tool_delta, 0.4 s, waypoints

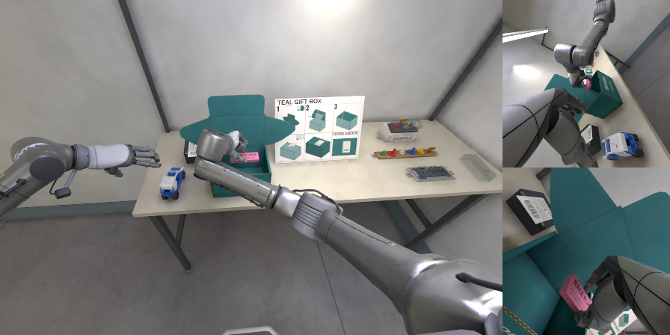R -28 543 586, 50 85 15, -8 -13 99, 22, tips 14 22 134, 18 71 136, 7 48 68, -11 47 60. L -360 479 448, 3 89 46, -93 20 -32, 104, tips 9 10 133, 25 -112 135, 6 -113 135, -11 -113 131. Base. Head -5 46. Camera 1539, 0 72 69, 100 0 0

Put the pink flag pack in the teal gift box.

R547492582525528488485t503525494i503476492m500500500r500500500 L500499500500500500500t500500500i500500500m500500500r500500500 B500500500 E500500
